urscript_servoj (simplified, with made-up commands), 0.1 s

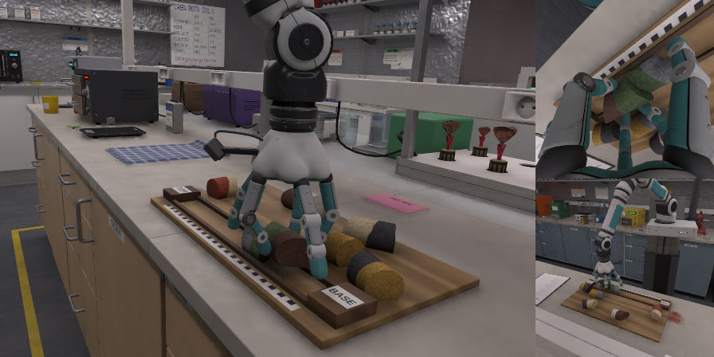R joints 31 51 98 0 31 -22, 522 -280 54, 0 0 -100, 99 -16 0, 44, tips 0 -32 146, 90 -29 145, 17 24 146, -17 24 146, -111 -36 129. Torso joints 837. Camera 138 -648 275, 66 70 -25, 73 -68 4
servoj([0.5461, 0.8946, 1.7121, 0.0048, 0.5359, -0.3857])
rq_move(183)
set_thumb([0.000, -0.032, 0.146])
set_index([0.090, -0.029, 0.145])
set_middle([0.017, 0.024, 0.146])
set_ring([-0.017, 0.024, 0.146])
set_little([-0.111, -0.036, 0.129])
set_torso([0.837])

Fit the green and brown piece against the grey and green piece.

servoj([0.5428, 0.9178, 1.7062, 0.0047, 0.5160, -0.3824])
rq_move(207)
set_thumb([0.000, -0.007, 0.134])
set_index([0.089, -0.029, 0.145])
set_middle([0.016, 0.004, 0.138])
set_ring([-0.016, 0.004, 0.138])
set_little([-0.111, -0.036, 0.130])
